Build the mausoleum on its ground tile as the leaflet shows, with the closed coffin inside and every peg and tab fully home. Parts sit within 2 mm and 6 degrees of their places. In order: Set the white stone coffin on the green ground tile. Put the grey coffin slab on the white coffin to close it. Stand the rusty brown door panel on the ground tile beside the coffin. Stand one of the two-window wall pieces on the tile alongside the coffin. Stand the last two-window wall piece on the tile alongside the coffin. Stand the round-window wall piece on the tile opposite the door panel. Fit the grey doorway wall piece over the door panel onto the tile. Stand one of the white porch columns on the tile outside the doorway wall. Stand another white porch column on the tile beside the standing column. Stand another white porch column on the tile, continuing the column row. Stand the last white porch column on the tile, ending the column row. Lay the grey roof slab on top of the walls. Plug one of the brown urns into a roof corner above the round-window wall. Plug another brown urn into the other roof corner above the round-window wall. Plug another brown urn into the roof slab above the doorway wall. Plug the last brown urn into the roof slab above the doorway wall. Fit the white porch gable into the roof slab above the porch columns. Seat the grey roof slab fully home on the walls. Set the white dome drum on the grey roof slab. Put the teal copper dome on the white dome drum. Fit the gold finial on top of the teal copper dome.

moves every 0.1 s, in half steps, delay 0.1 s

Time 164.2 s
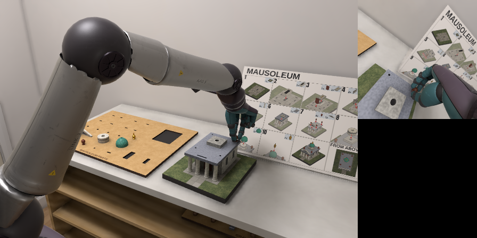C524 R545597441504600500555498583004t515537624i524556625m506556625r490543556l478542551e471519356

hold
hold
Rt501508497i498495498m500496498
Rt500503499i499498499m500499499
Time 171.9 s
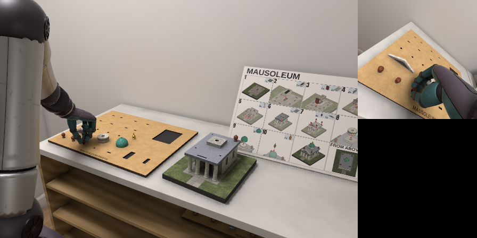C524 R418613467500600500550500586005t516537624i524557625m506556625r491540561l479540555e433511373

R551458457r500500497l500500498
R579468439502500499500
R603482429502502499500r499501498l500501498
R617490428
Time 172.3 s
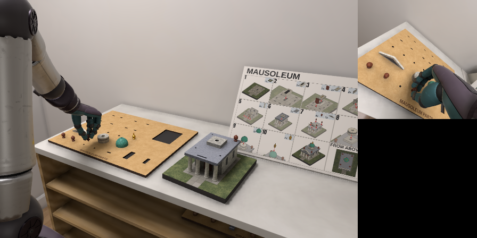C524 R426607461500600500550500586005t516537624i524557625m506556625r491540558l479540553e433508365

R629496436
R636498446500502500500i499493498r500501499l500501499
R642498456502502499500
R644498466502504499500
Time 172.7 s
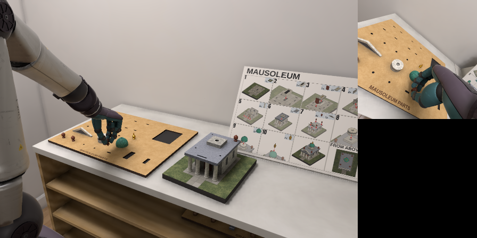C524 R446607452500600500551500586004t516537624i524557625m506556625r490541557l478541551e430506353

R644498471i498494498r500502499
R645498474
R646498476501502497500
R647496478501502497500
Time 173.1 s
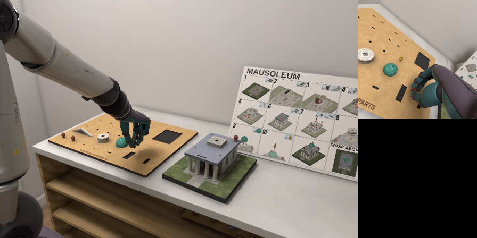C524 R469607448500600501553499585005t515537624i524557626m506556625r490543556l478542551e432507352

R646488483501502497500e562508509
R646480487
R643466495501502497500
R638454503
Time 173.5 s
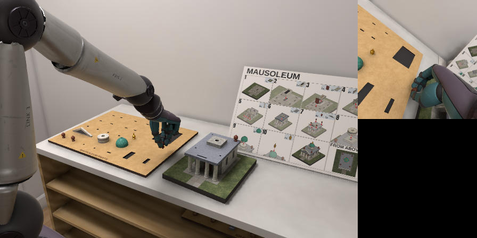C524 R492605446501600501554498584005t515537624i523557626m506556625r490543556l478542551e440508354

R634442514502502499500
R627436519502502499500
R620434522502502499500
R609438522
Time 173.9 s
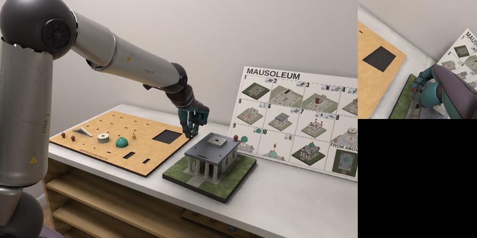C524 R515595449501600502555498584005t515537624i523557626m506556625r490543556l478542551e454511356

R590458519
R569480515
R542508508
R521524504
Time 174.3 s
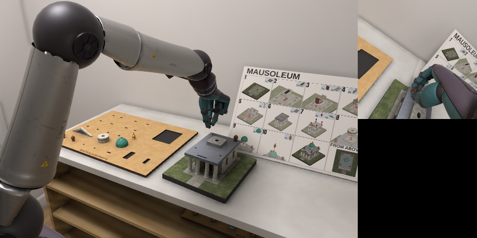C524 R527590452501600502555497584005t515537624i523557626m506556625r490543556l478542551e461514358

R506524500
R502516499
R499506498
hold
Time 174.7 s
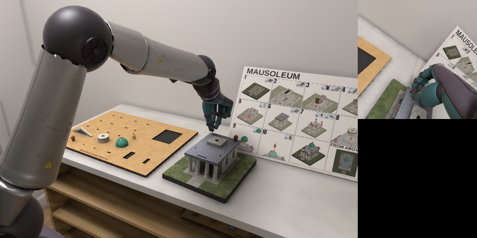C524 R529594452502600502555497584005t515537624i523557626m506556625r490543556l478542551e464516360

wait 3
R499498498
hold
R497498499
hold
hold
R497502499501500497500
R499506498500500496500
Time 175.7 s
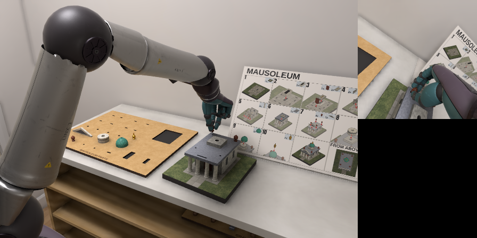C524 R529594452502600502555497584005t515537624i523557626m506556625r490543556l478542551e464516360

R499508498
R499508498
R497506499501500497500
R499506498
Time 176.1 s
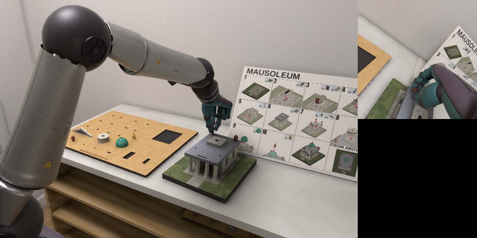C524 R529595452504600502555496584005t515537624i523557626m506556625r490543556l478542551e463516360

R499504498
R499504498
hold
hold
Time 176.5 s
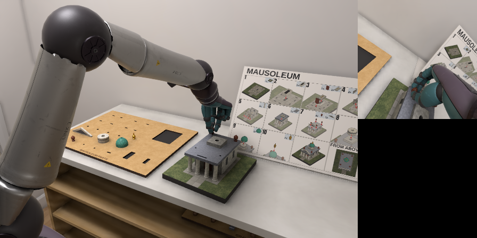C524 R529596452504600503555495583005t515537624i523557626m506556625r490543556l478542551e463516360

Rt500509497i499493497m499496499
hold
hold
R499500498
